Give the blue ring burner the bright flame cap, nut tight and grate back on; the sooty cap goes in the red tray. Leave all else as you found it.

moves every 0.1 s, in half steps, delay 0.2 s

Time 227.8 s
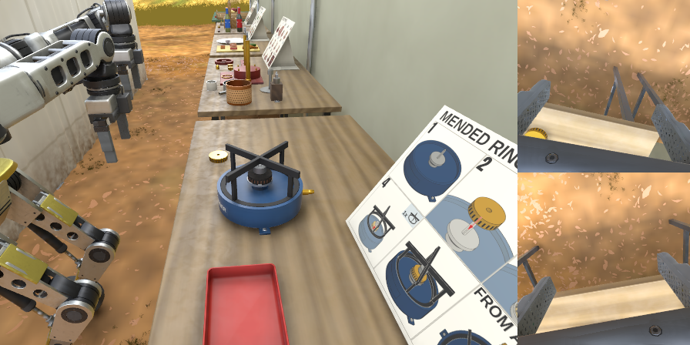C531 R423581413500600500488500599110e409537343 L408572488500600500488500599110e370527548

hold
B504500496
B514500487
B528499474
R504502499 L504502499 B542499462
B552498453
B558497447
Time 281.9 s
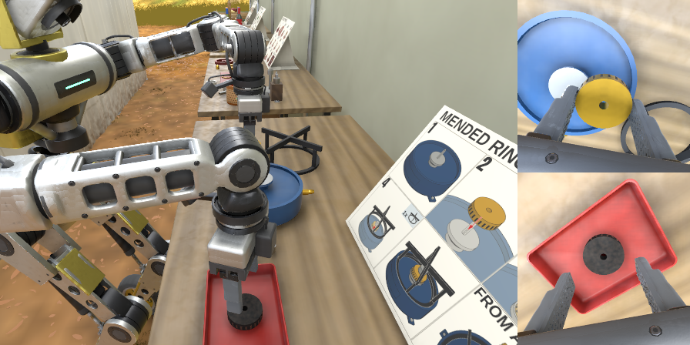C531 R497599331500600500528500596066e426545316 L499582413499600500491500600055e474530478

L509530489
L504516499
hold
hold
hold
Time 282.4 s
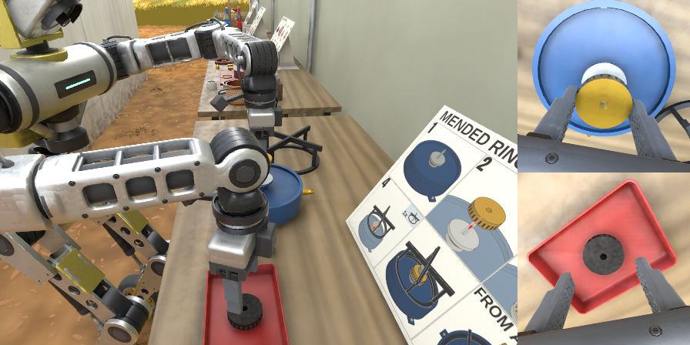C531 R497599331500600500528500596066e426546316 L503586406500600500491500600055e474533473

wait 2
L501502501
L501504501
L501506501
L500508500
L500510500
L500512500
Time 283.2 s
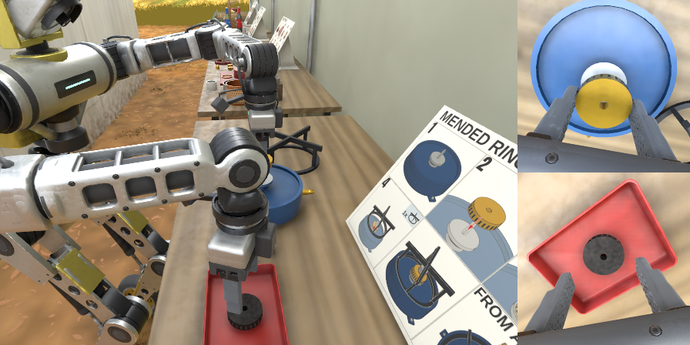C531 R497599331500600500528500596066e426546316 L503588407500600500491500600055e475533473

L500510500
L500510500
L500510500
L500510500
L500510500
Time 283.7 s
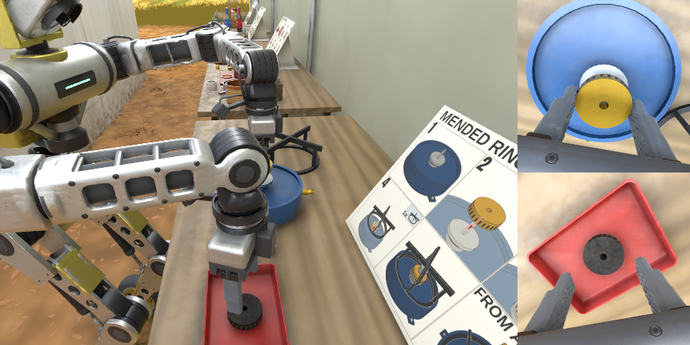C531 R497599331500600500528500596066e426546316 L503591407500600500491500600055e475535473

L500510500
L500510500
L500510500
L500510500
L500510500
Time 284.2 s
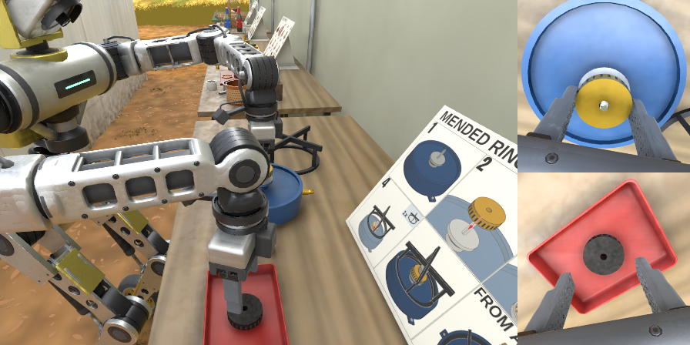C531 R497599331500600500528500596066e426546316 L503594407500600500491500600055e475536473

L500510500
L500510500
L500506500
hold
hold
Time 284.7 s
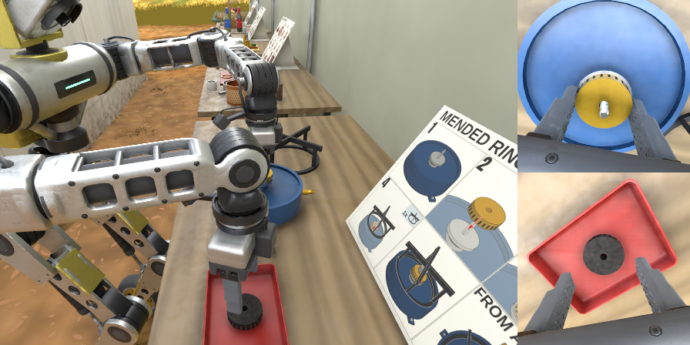C531 R497599331500600500528500596066e426545316 L503596407500600500491500600055e475538473

R504502513500508500484 L500504500500500500523
R508502525500518500500
R513504541500526500500
R515506550500532500500 L500494500
R517506554500536500500 L499474501
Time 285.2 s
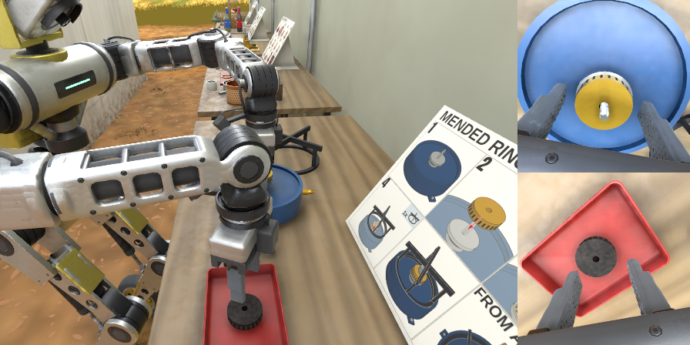C531 R498599336500600500539500592050e428546318 L504597407500600500491500600078e475538473

R515506555500536500500 L501452504
R517506557500536500500 L508440523
R517506557500536500500 L518440544
R517506557500536500500 L530458572
R517506554500536500500 L538478592e497486571
